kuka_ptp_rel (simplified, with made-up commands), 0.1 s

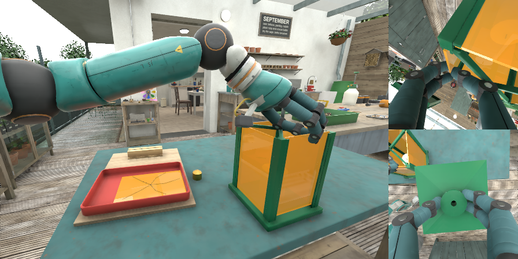R joints 91 48 -37 60 -101 101 -109, 628 -218 328, 22 25 -94, 75 -66 0, 31, tips 0 -25 145, 12 22 147, -12 24 147. L joints 63 43 -42 97 -101 56 107, 550 1 187, 30 -72 -63, 66 63 -40, 0, tips 0 4 145, 12 -9 146, -12 -7 146. Torso joints 477. Base. Head 29 16. Camera 190 45 278, 84 46 -28, 48 -88 0

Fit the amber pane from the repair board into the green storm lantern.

R: PTP_REL {A1 0.06, A2 -0.04, A3 -0.02, A4 -0.06, A5 -0.02, A6 0.01, A7 -0.01}
R: GRIP(16.3)
L: PTP_REL {A1 -0.03, A2 -0.01, A3 0.00, A4 -0.04, A5 0.01, A6 -0.04, A7 -0.07}
